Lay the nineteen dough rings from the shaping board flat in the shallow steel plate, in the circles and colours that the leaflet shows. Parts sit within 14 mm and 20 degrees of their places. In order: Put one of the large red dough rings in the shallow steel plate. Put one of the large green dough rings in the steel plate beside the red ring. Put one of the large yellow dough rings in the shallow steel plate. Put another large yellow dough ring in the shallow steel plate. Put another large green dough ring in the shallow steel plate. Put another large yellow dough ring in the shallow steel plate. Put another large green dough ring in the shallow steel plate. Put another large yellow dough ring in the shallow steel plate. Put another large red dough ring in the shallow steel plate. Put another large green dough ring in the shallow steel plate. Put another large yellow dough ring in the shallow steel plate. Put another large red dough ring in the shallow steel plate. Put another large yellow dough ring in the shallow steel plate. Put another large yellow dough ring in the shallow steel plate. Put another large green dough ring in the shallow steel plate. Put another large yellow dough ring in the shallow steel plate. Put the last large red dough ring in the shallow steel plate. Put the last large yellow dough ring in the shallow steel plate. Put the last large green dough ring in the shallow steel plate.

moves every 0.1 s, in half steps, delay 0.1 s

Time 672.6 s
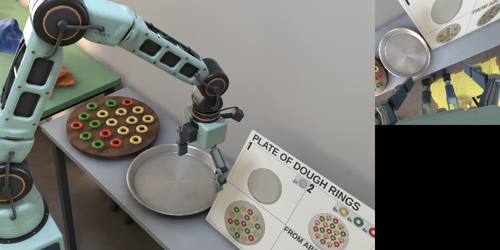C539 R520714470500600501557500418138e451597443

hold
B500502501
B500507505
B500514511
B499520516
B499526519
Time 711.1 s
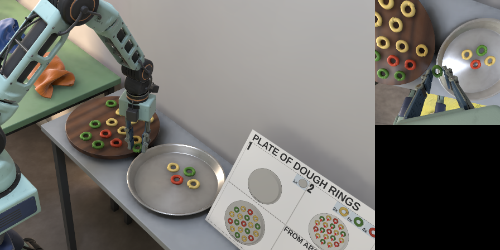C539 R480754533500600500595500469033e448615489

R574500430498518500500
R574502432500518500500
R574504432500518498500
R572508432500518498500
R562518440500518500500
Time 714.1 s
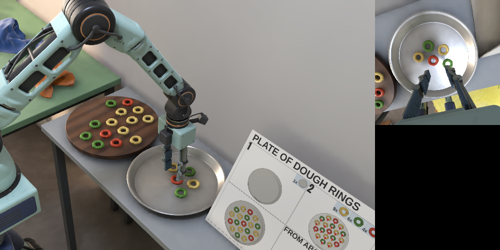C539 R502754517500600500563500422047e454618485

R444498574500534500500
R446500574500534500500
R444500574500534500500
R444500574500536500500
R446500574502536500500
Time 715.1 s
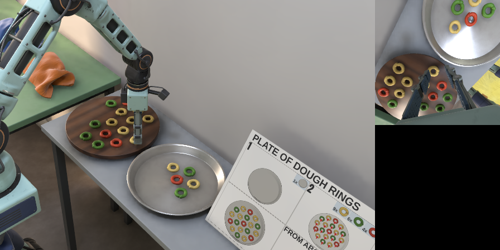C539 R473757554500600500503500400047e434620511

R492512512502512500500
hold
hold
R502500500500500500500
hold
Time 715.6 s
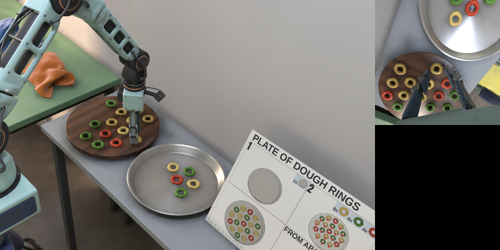C539 R472758555500600500498500400047e433621513

R500502500
R500508502
R502516504
R502520504
R502518500
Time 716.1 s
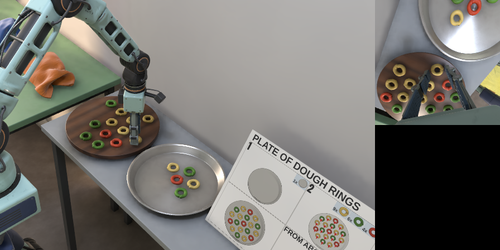C539 R473761556500600500498500400047e434623514

R500512500
R500506500
hold
hold
R500500500500500500484
hold
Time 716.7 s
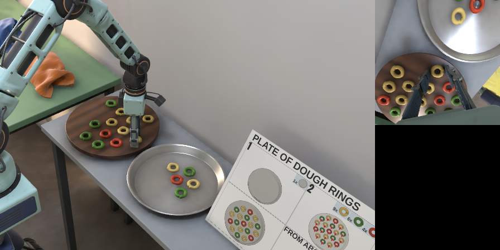C539 R473763556500600500498500400047e435625515

hold
hold
hold
hold
R500498500
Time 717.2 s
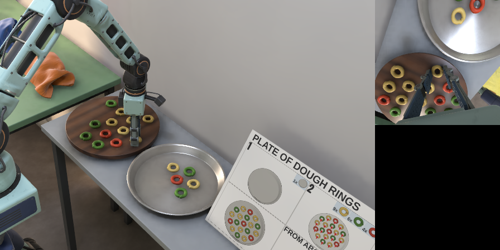C539 R473763556500600500498500400035e435625515

R500488500
R502478496
R508466482e502476474
R518460466
R530468444
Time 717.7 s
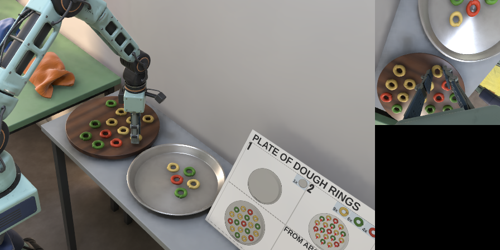C539 R473758554500600500498500400033e435621512

R538482428
R540494422
R542498422
R542500422
R542500420
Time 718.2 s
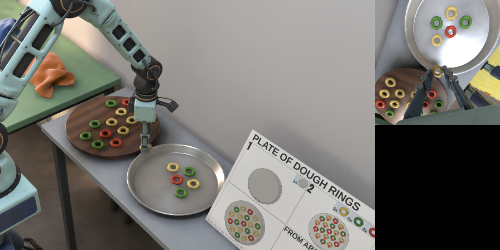C539 R485754533500600500498500400033e441615498

R542504422
R540510422
R538520428
R532528438
R522532460498500500500
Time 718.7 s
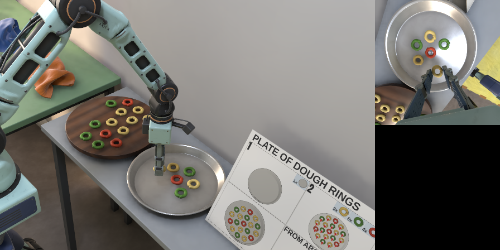C539 R496757513500600500498500400033e450617489

R510530480
R502518494500500500500
hold
hold
hold
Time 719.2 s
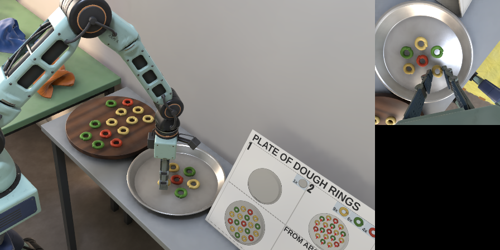C539 R498762509500600500498500400033e453619488

R498514500
R498530500
R498530500
R500520500
R500512500
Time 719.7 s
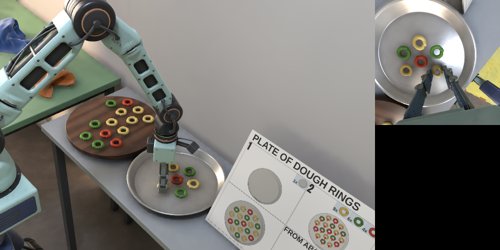C539 R498767509500600500498500400033e456623490

R500508500500500500509
hold
hold
hold
R500498500
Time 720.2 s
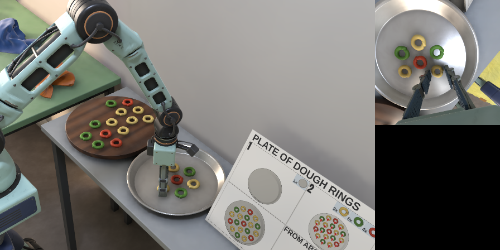C539 R498768509500600500498500400042e456623490

R500488500
R498476500
R494458506500502500500
R486444516500504500504
R468446536500506500500
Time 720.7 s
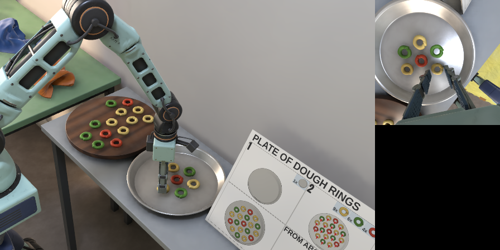C539 R497761510500600500497500400042e451617489

R448458556500508500500
R438476568498508500500
R434492572498506500500
R434498572500506500500
R434500572500508500500
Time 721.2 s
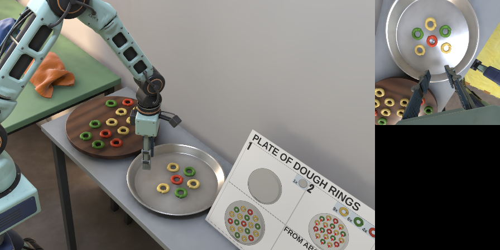C539 R481754526501600500490500400046e437612498

R434500572500508502500
R434500572502508502500
R436500572502508500500
R434500574500506500500
R434502574500506500500
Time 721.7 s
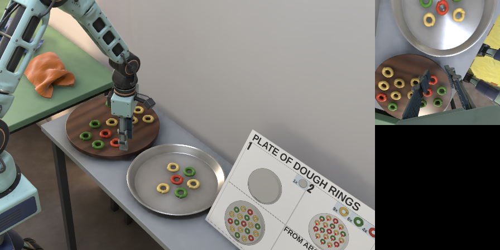C539 R463753546500600500483500402046e425613509

R434502572500508500500
R434500572502508500500
R434502572502506500500
R440506566500506500500
R448510558500508500500
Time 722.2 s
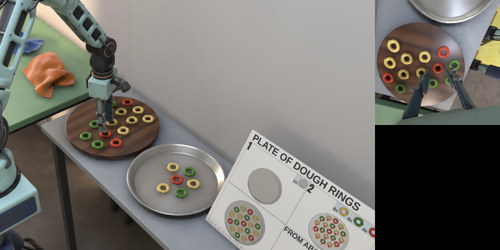C539 R446754563500600500477500403046e415616516

R462516542502506500500
R478516524502504500500
R492510510
R498504504
hold
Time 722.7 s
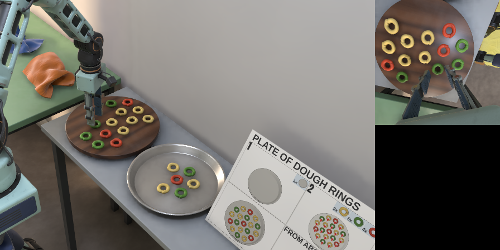C539 R437757573501600500472500404046e410621522

hold
R500510498
R498522498500500502500
R498526498
R500520500
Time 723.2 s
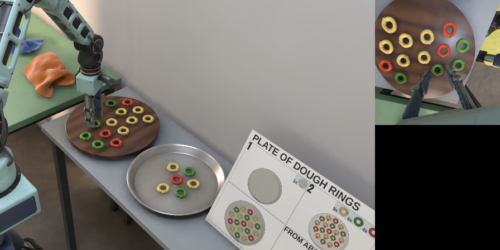C539 R436760573500600500472500404046e411622523

R498512500
R500506500
R500502500
hold
R500500500500500500485
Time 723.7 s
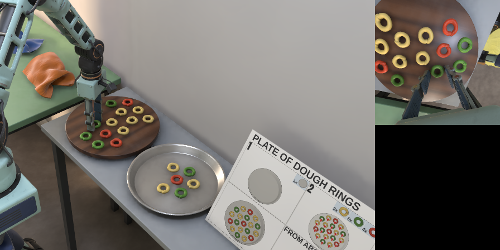C539 R436763573500600500472500404046e411624525

hold
hold
hold
R500498500
R500488500
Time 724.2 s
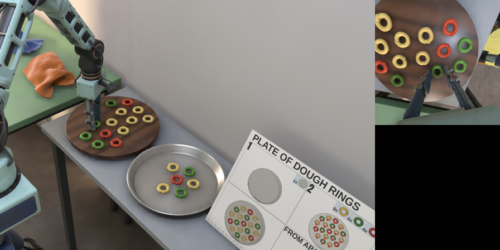C539 R436763573500600500472500404036e411624525

R502478498
R514466488500504500496
R528460474500510500500
R548468456500514500500
R564482442500516500500
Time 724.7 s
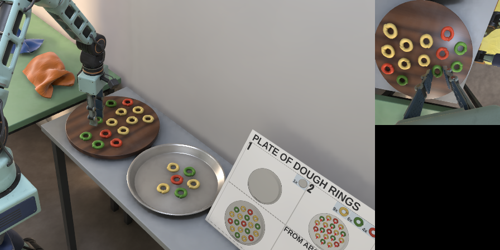C539 R441755569500600500467500406033e413617519

R570494436500516500500
R570498436498516500500
R570500436498516500500
R572500434500516500500
R572500434500516500500
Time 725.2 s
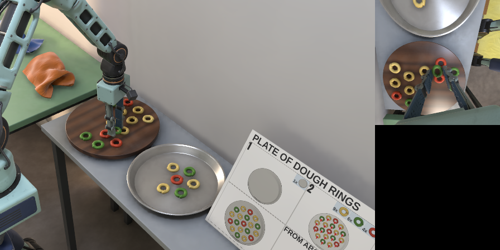C539 R460754552500600500453500412033e423615512

R570500436498516500500
R570502436498518500500
R570502438500518500500e544502470
R570504436500516498500
R568508438500516498500
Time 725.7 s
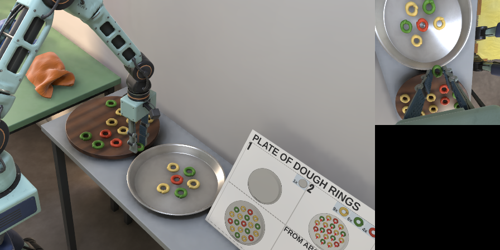C539 R481754534500600500439500421033e435615504

R562518444500516500500
R554526452500516500500
R536532468498514500500
R516528486500510500500
R504518496500506498500
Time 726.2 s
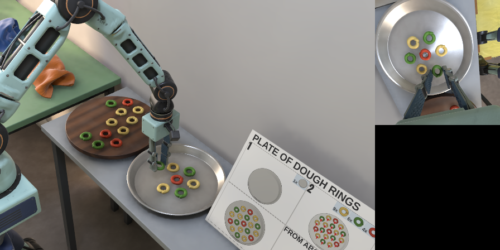C539 R494760522499600500429499430033e445621502

hold
hold
R500498500
hold
hold
R500516500
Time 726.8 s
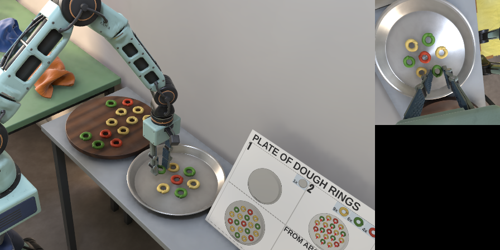C539 R495761522500600500427500431033e445621503

R502532500
R502532500
R500522502
R498512502
R500506500500500500510
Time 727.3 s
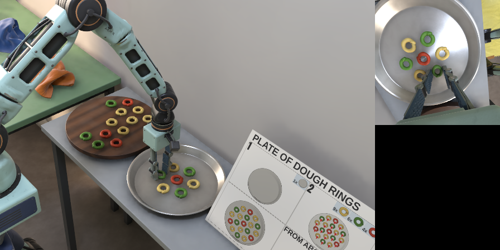C539 R495767522500600500428500431033e448625504

hold
hold
R500500500
hold
R500490500
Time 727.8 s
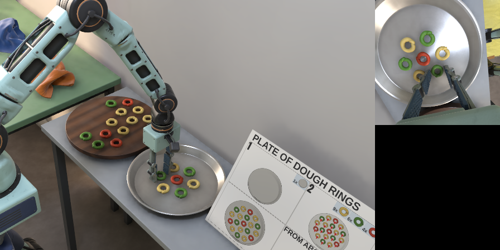C539 R495768522500600500428500431043e448626504

R498476500
R494458506500502500500
R486444516500502500504
R468446542500502500500
R450458564
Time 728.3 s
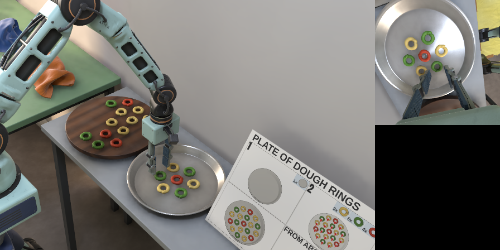C539 R493760524500600500427500432044e443620503

R438478578500502500500
R436492580500504500500
R436498582500504500500
R436500584500504500500
R434500582
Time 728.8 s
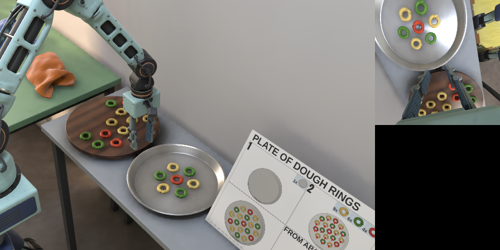C539 R475754546500600500425500434047e426618513

R434500582500502500500
R434502582500504500500
R436504582
R444506574502502502500
R452512562502504502500
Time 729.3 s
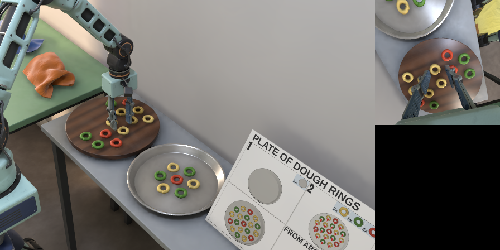C539 R457754568500600500423500436047e415623523

R466516542
R480518524
R492512510
R498504504
hold
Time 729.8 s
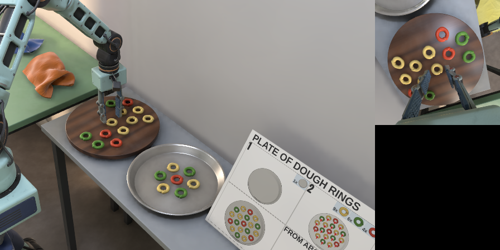C539 R450758576500600500422500437047e412626526

hold
hold
hold
R502510500
R504520500
R502522502
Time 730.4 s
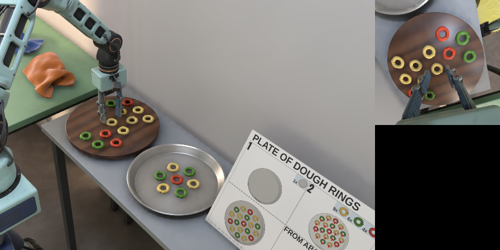C539 R450759576500600500422500437047e413627527

R500518500
R500512500
R500506500
R500504500
R500502500500500500484
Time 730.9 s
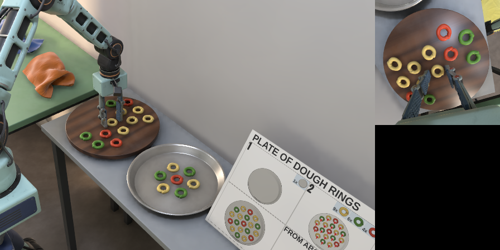C539 R450763577500600500422500437047e413629528

hold
hold
hold
hold
hold
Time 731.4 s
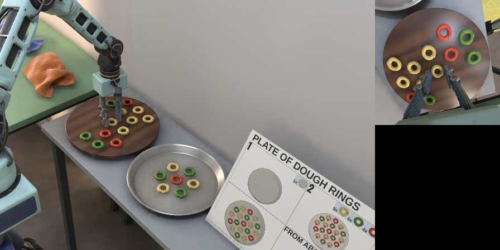C539 R450763577500600500422500437036e413629528

R500498500
R500488500
R502478496
R512466486
R528460470
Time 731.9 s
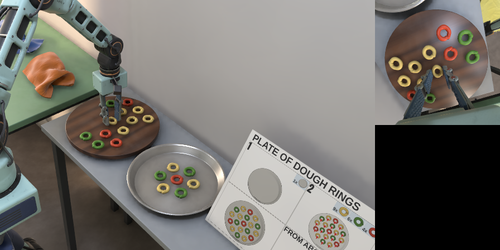C539 R451760576500600500422500437033e413628527

R550468448
R564482430
R572494424
R574498424
R572500424
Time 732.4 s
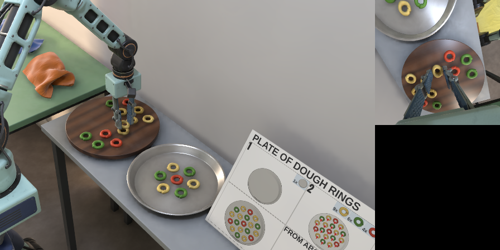C539 R467754560500600501422500437033e423620517

R574500422
R574500422
R574500422
R574500422
R572500424
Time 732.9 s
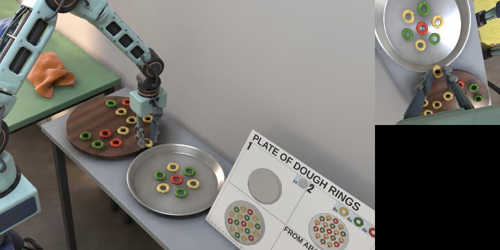C539 R487754539500600501422500437033e437619508

R572500424
R574500422
R574502422
R572502424
R572504424
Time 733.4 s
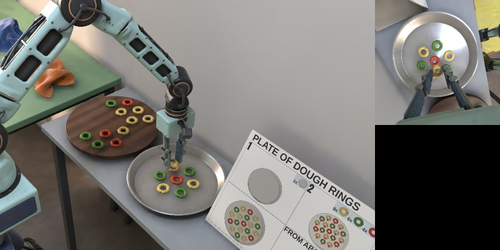C539 R506754520500600501422500437033e447622501

R570508426
R562518434
R550526448
R532530468
R514528486
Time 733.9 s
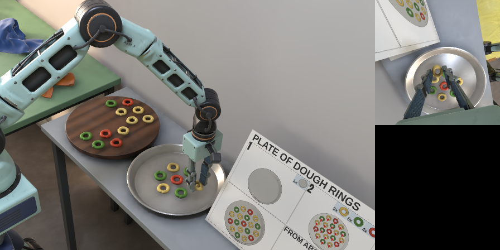C539 R525758500499600501422500437033e461630491

R504518494
hold
hold
hold
R502516502
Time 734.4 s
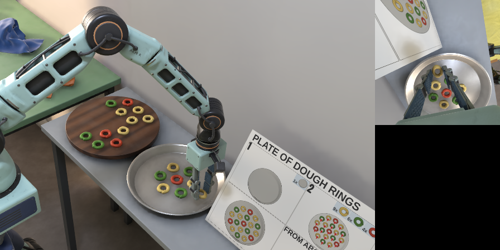C539 R526762499500600500422500437033e462632491

R502532504
R502534502
R502522500
R500512500
R500506500500500500510
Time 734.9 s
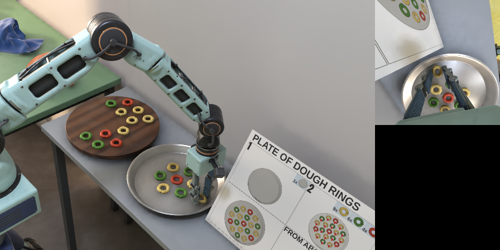C539 R526768499500600500422500437033e465636492

hold
hold
hold
R500498500
R500490500
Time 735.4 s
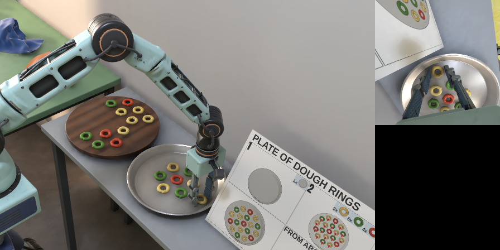C539 R526768499500600500422500437043e465636492

R500476500
R494456506
R484444514500500500503
R462446532500498500500
R438458548
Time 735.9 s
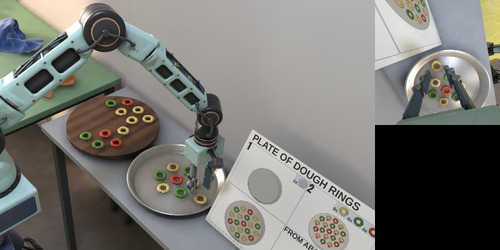C539 R524758502500600501422501437046e461630492

R424476560498498500500
R422492564e454470526
R422500564500498502500e458476524
R422500564
R420500564500498500500
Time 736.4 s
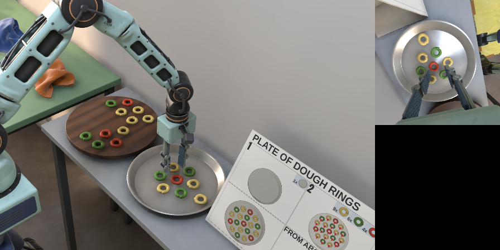C539 R501754520500600500423500436046e444619500

R420500566500496500500
R422500564
R422500564500498502500
R420500564
R422500564500498500500
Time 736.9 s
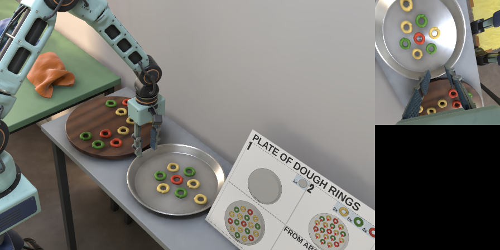C539 R481754535500600500425500434046e433616507

R422500564
R420500564500498502500
R420502564500496502500
R424504562
R430506558502498500500
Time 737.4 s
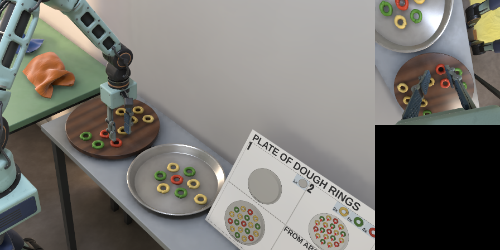C539 R456754554500600499426500432046e417616516

R440510550502498500500
R458516534
R476520520
R490512508
R496504502500498500500
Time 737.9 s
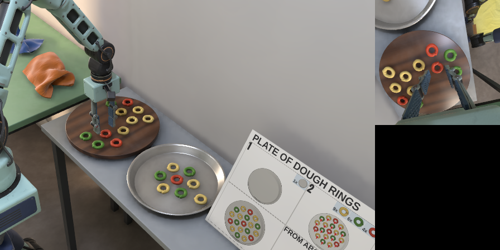C539 R446758562500600500427500432046e411618520

R500500500
hold
hold
hold
R502510500
R502518500
